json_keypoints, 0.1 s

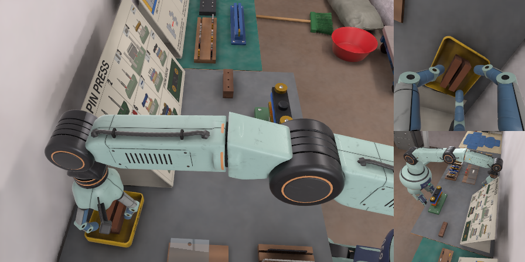R 648 206 39, 1 1 -100, 97 25 1, 64, tips 0 -40 146, 34 20 147, -34 20 147. Base. Camera 356 408 689, 25 -58 -78, -92 -39 0
{"arm": {"points": [647.6, 204.8, 159.2, 607.8, 195.2, 38.8, 689.2, 215.9, 39.6], "thumb": [0.0, -40.4, 146.3], "index": [34.1, 20.4, 146.6], "middle": [-34.4, 20.0, 146.6]}, "base": [0.0, 0.0, 0.000]}

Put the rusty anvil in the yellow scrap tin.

{"arm": {"points": [639.5, 203.6, 193.9, 596.1, 193.1, 73.6, 684.3, 215.6, 74.2], "thumb": [0.0, -44.6, 146.3], "index": [38.8, 22.5, 146.6], "middle": [-38.4, 22.3, 146.6]}}
